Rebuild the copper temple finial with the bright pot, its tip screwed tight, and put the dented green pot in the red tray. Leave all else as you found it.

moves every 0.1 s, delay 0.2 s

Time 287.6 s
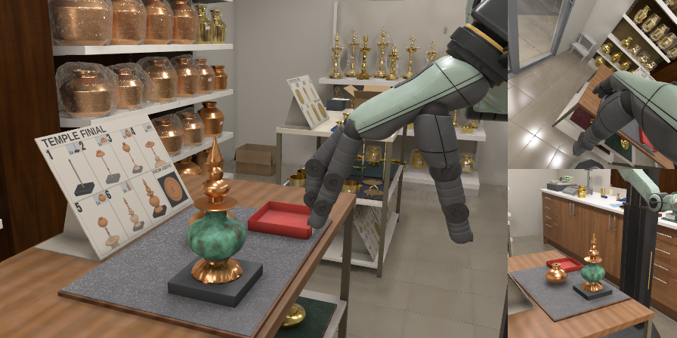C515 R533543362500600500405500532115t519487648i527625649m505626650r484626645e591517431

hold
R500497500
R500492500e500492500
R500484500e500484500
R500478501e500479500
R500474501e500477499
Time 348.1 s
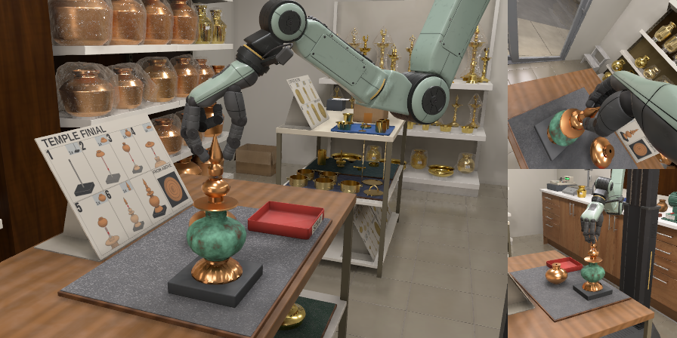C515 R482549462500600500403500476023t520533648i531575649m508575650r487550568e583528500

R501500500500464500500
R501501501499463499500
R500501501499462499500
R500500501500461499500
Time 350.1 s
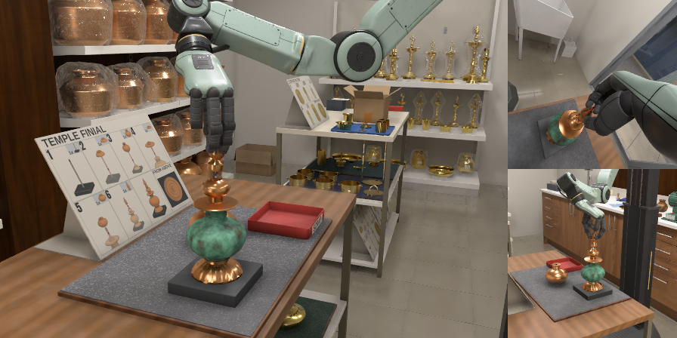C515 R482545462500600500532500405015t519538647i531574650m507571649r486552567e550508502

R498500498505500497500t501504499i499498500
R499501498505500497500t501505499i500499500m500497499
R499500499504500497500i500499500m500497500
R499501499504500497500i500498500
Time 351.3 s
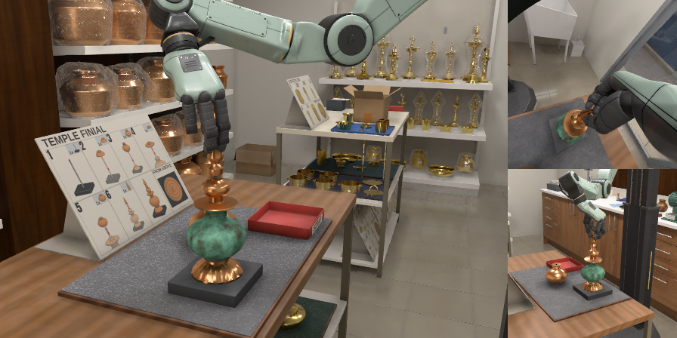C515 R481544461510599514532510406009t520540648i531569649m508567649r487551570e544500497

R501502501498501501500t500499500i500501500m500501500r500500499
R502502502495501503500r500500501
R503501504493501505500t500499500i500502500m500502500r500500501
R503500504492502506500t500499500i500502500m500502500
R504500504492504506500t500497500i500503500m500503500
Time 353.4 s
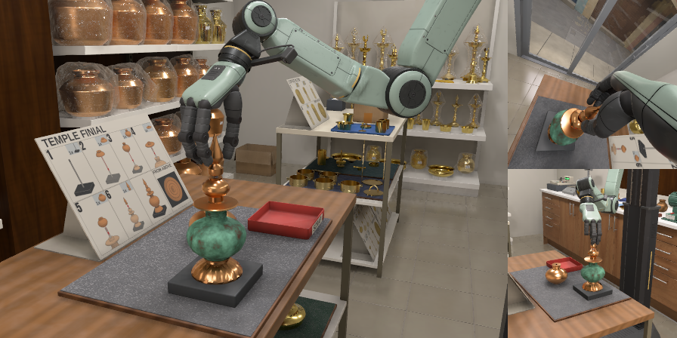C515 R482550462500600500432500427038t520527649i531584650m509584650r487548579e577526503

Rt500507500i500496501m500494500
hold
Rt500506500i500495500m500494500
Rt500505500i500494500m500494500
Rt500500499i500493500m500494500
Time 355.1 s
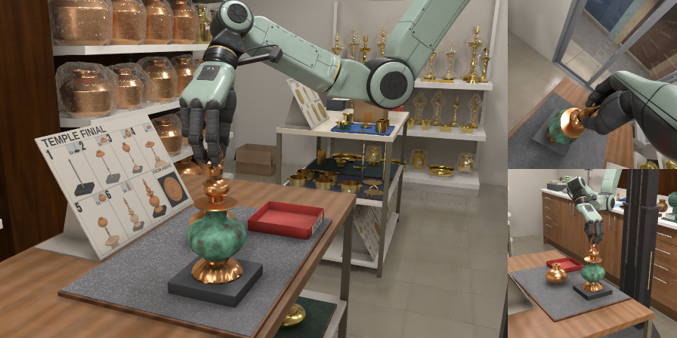C515 R482549462499600500467500406021t521535649i531576651m507574651r487548573e568521504

R501493500t500510498r500501497
Rt500505499i500498499
Rt501503499m500496498r499502499
hold
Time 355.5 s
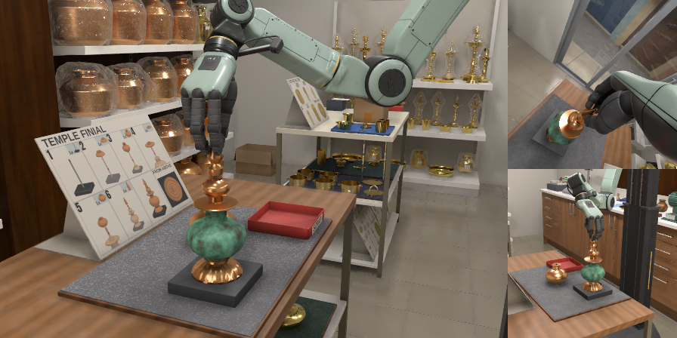C515 R482545462499600500466500406012t519541648i530572649m508572650r487550569e567521504

Rt500503499i500499500m500498499r500501500
Rt500501500i500500501m500500501r501499500
R500501500500501500500t499500500i500501500m500501500
Rt500499500i500501500m500502500
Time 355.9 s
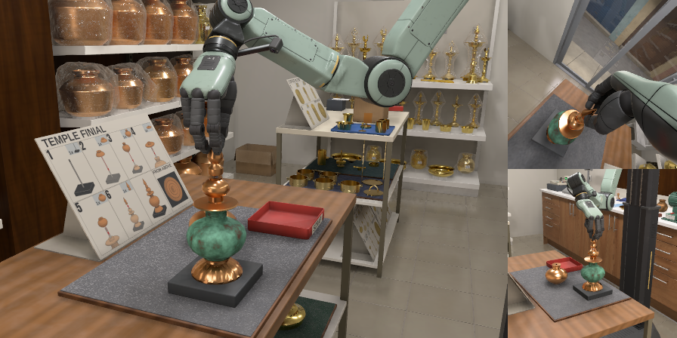C515 R482545462499600500466500406013t519540648i530571649m508572649r486551568e567521504

R500501499500506500500i500502500m500502500
R500500499500521500500t500499500i500502500m500502500
R500500500500534500500t500496500i500504500m500504500
R501500500499539500500t500491500i500508500m500509500r500499504
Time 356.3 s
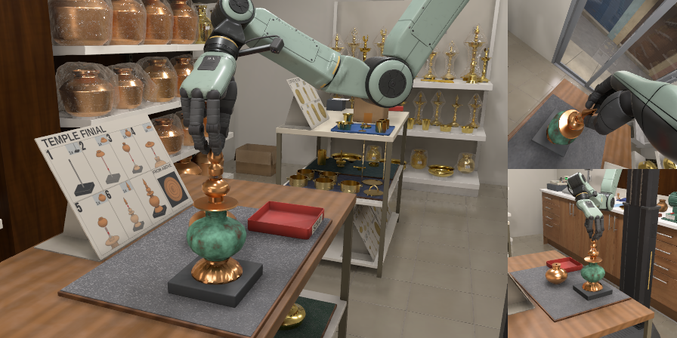C515 R482546462499600500458500409016t519538648i530573649m508573649r487550568e570523504

R501500500500539500500t501489500i500509500m500509500r500499506
R500500500500538500500t501494501i500507501r500498508
R500502500500530501500r500499507
R500504500501518501500
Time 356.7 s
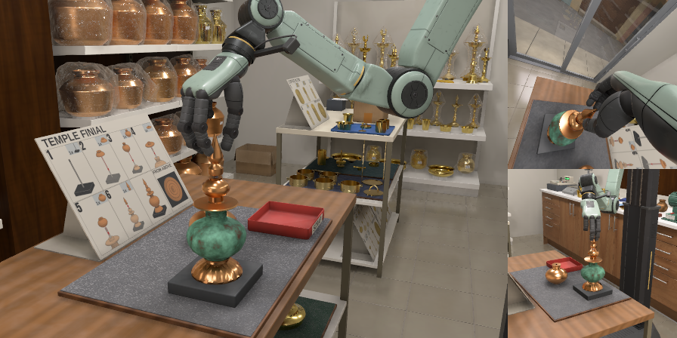C515 R482545462500600500415500447035t519528648i530582649m508582649r487549573e580527501

R500507501501512500500r500500503
R500508500500513500500
R500508500500512501500
R500506500500509501500
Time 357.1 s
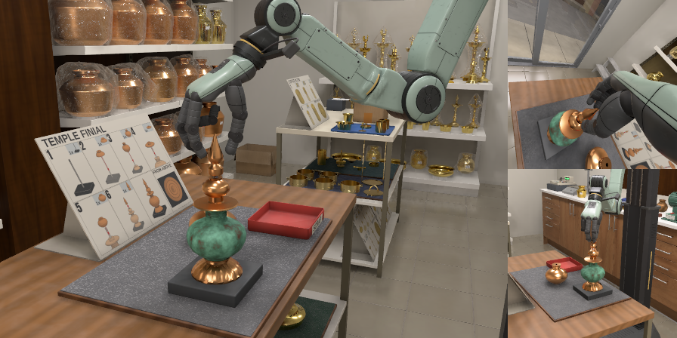C515 R482548462500600500404500474037t520528649i531584650m508584649r487548579e584528499

R500504500500515500500
R500502500501526499500
R500500499501533500500
R500499499500537500500
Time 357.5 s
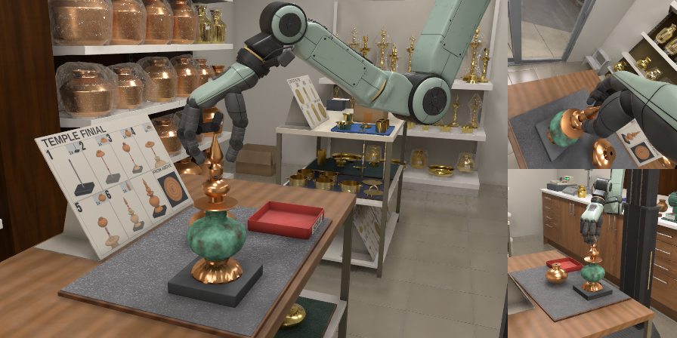C515 R482550462500600499400500497037t520528649i531584650m508584649r487548580e585528497

R500499499500539500500
R500500500501540500500
R500500500501541500500
R500499500500542499500
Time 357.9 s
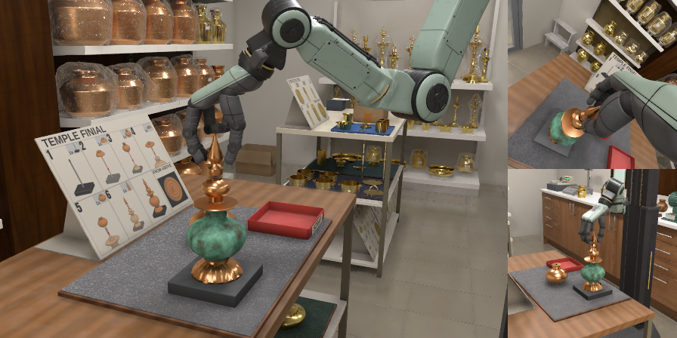C515 R482550462499600499414500552037t520528649i530584650m508584649r487548580e579525488

R500499500500535499500
R500499499501518499500
hold
hold
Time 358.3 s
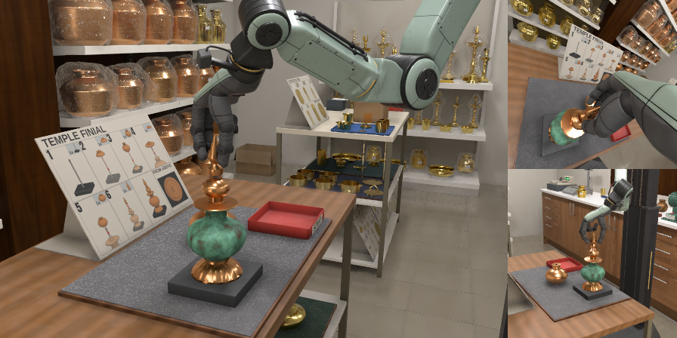C515 R482550462499600499454500589037t520528649i530584650m508584649r487548580e570517480

hold
hold
Rt500504500i500496500m501498501
Rt500506500i500494500m501496501
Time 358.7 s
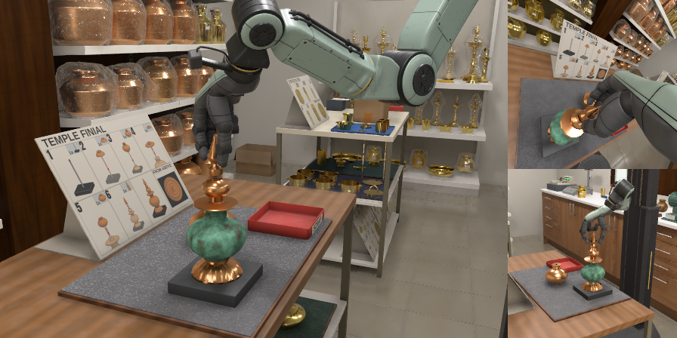C515 R482550462500600500455500589037t520528649i530584650m508584649r487548580e570517480

Rt500506500i500494500m500495500
Rt500505500i500494500m500494500
Rt500505500i500494500m500494500
Rt500500499i500497500m500495500
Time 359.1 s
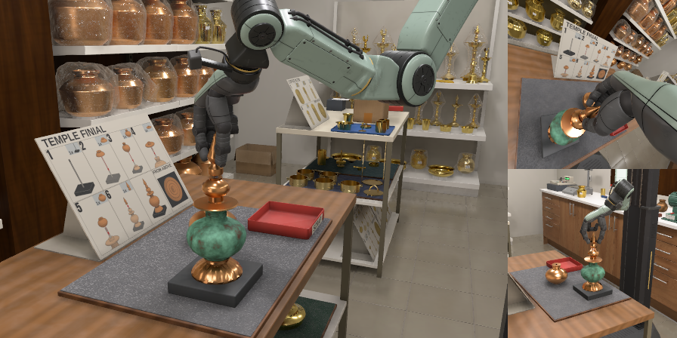C515 R482550462500600500455500589026t520534649i531578650m508579650r487548580e570517480

Rt500503499m500499499
Rt500507498i499497498m500498498r500500499
Rt501512497i499495498m500496498r500500496
Rt501513497i499494498
R500499501500492500500r500500496
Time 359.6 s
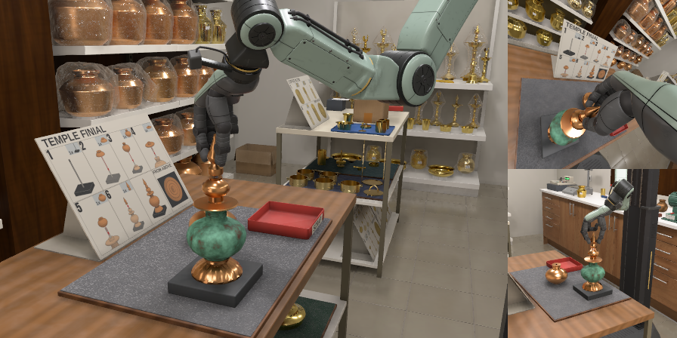C515 R482550462500600500455500589022t520534649i531576650m508576650r487548579e570517480

R500499501500474500500t501511498r500500497
R500500501500461500500m499495498r500500497
R500499501500459501500t499510497r500500497
R500499501499459501500t496510497r500501497
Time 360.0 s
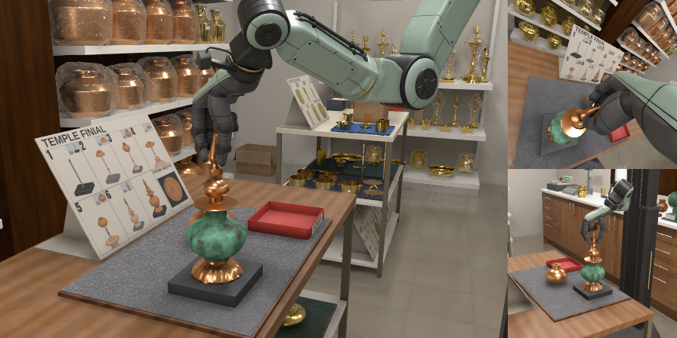C515 R482550462501600500433500574020t522536649i530575650m508575650r487548574e576522485

R500500500499460501500t493510497m501497499r500501497
R500499501500462501500
R501499502500463500500t490509497i500496499r499501498
R501499503499463500500
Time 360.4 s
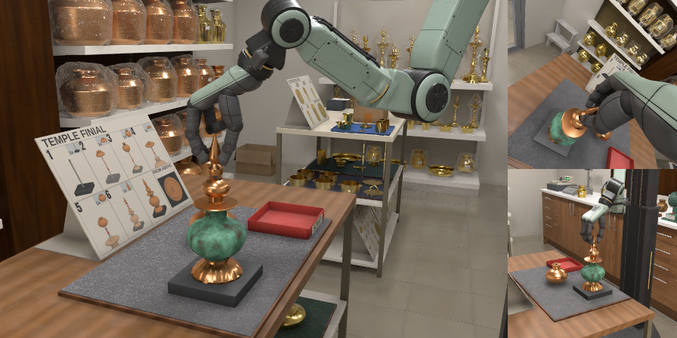C515 R482550461500600500402500522018t526537648i530574649m508576650r487549570e584528495

R500499503499464500500
R499499503499464500500i500497499m500494497r500502499
R499499503499463500500
R499499503499463500500
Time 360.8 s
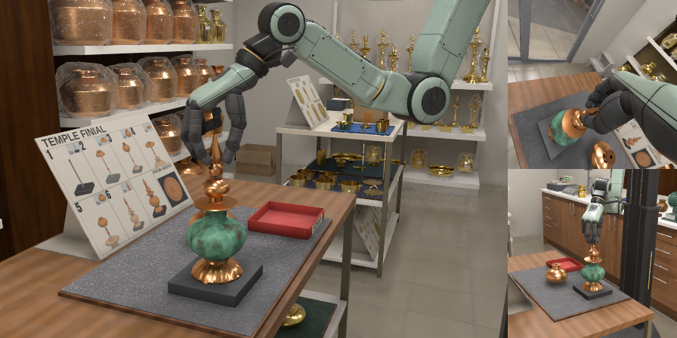C515 R483550461500600501406500467018t525537648i531573649m508577650r486550569e583528500

R499499502499463500500
R498499502499462500500
R499499500500460499500m500496499
R500498499500460499500
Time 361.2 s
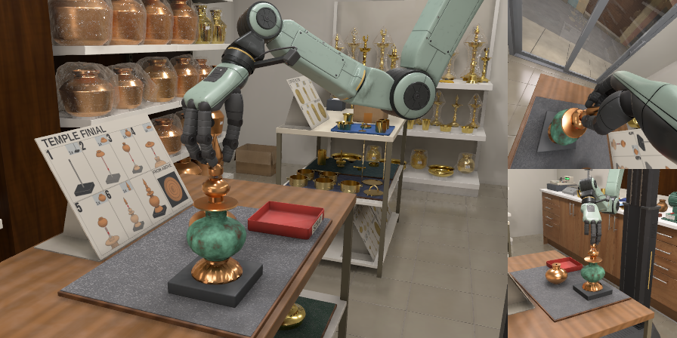C515 R482550462499600500438500422019t522536648i532575650m508575649r486552568e574525504

R501495499499470499500t497508498m500498500
R500491499499487500500t497509498m500497499
R500488499500497500500
R500485500t497511497
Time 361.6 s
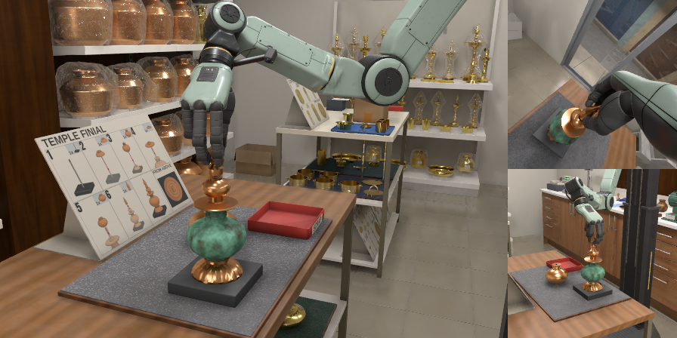C515 R482550462500600500482500402021t520535649i532575650m508575650r486552568e564519504

R500488500
hold
R500499500t503510498m500494498
R500499500
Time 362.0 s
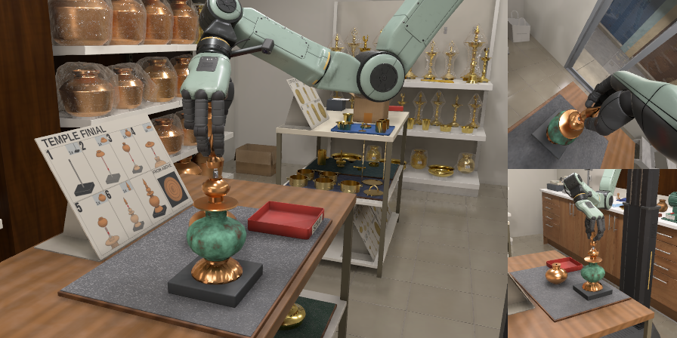C515 R482546462499600500483500401021t516536648i532575650m508577650r486552568e563518504

hold
R499494502500502500500
R496486504500506500500t503511498i498495499
R489489510500511500500
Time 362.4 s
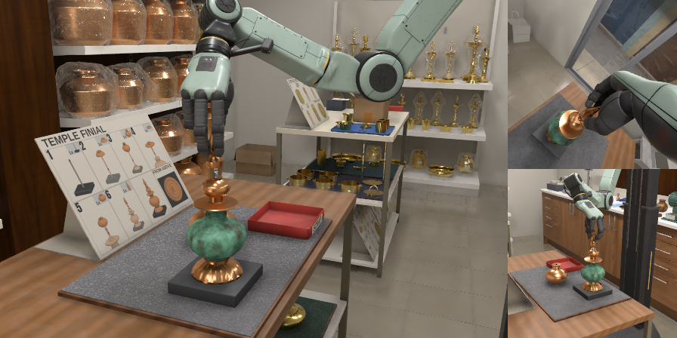C515 R482546462500600500482500402021t517535649i532575650m508577650r486552568e562518504

R482502516500515500500
R477516521500517500500
R474526524500517500500
R474533525500517500500
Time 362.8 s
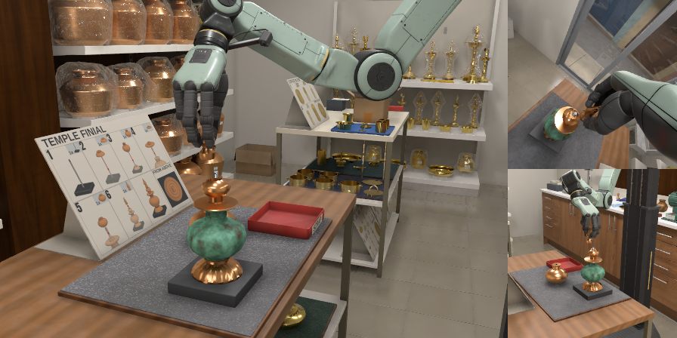C515 R476544467500600500465500406022t518535649i531576650m508577650r486552568e562518506

R475537523500517501500
R477541521500517501500t503511497
R480544519500516501500
R484546516500515502500
